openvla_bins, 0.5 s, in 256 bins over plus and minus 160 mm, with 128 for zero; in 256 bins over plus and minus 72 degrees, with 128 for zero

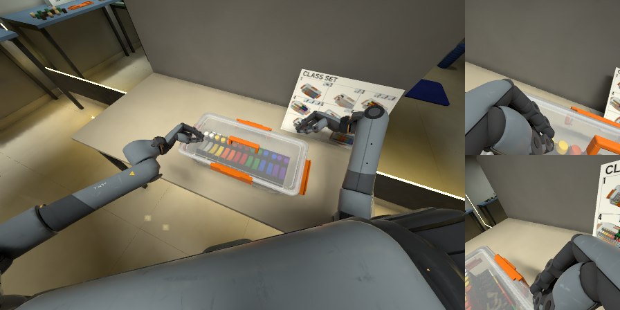R 275 -105 643, -82 43 37, -17 -80 58, 0, tips 16 41 120, 24 51 125, 6 50 125, -13 42 59. L -130 -69 633, 85 18 50, 7 89 -45, 0, tips 16 -41 124, 24 -52 124, 6 -50 124, -13 -41 61. Base. Camera 659, 0 -56 -83

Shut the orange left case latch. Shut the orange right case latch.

181 206 120 131 129 141 7 126 114 133 129 136 131 128 134 131 128 127 133 54 98 178 120 134 130 0 128 128 128 128 128 128 128 128 128 128 128 128 128 128 128
